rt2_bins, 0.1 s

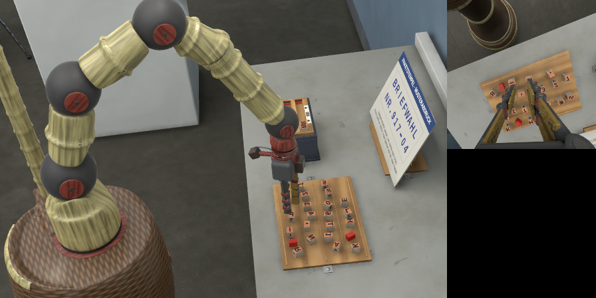R 542 -71 95, 0 1 -100, 65 76 1, 26. Camera 6 -1232 1385, 24 73 -64, 90 -41 -13

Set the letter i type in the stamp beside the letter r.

0 124 123 122 128 128 143 204
